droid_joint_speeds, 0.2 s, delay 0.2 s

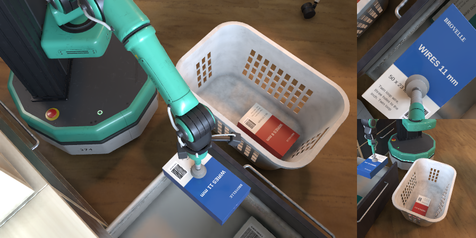R joints 53 41 17 60 0 55 -58, 404 -462 397, 7 -8 -99, 8 -99 9, 0. Torso joints 174. Camera 346 -731 1302, 1 43 -90, 100 -3 -1

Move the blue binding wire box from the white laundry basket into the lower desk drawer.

[0.05, 0.72, -0.08, -0.48, 0.01, -0.02, -0.04, 1.00, 0.000]
